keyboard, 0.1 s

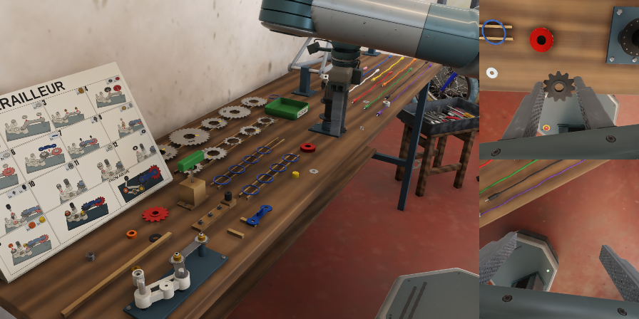R 714 315 1544, 0 100 0, 93 0 37, 128. L 255 469 1086, 0 100 0, 40 0 92, 46. Base. Camera 1323, 0 46 89, 100 0 0

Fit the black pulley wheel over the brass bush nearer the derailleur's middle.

L> a14 r2 s18 x5
